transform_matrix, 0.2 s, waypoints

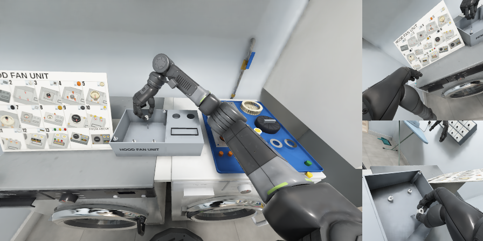R 577 -40 92, -1 0 -100, -22 98 0, 7, tips 16 36 125, 24 58 126, 6 58 125, -10 42 58, -22 41 52. L 332 422 204, 0 0 -100, -100 9 0, 96, tips 15 12 123, 21 -106 124, 4 -106 125, -13 -107 122, -28 -104 102. Base. Head -20 35. Camera 143 -27 445, 69 -28 -67, -34 -94 5
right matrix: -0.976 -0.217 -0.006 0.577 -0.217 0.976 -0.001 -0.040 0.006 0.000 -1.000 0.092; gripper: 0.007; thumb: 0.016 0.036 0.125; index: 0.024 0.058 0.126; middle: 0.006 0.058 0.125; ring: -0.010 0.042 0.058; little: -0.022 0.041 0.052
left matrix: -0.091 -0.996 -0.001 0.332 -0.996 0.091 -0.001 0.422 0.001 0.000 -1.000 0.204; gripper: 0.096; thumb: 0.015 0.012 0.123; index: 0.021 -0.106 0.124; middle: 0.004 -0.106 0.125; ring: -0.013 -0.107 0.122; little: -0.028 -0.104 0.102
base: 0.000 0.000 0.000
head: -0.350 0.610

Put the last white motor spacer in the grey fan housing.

right matrix: -0.977 -0.215 0.001 0.582 -0.215 0.977 0.004 -0.035 -0.002 0.003 -1.000 0.069; gripper: 0.000; thumb: 0.018 0.044 0.122; index: 0.023 0.052 0.124; middle: 0.006 0.056 0.124; ring: -0.011 0.043 0.058; little: -0.021 0.041 0.052
left matrix: -0.091 -0.996 0.001 0.332 -0.996 0.091 -0.001 0.422 0.001 -0.001 -1.000 0.204
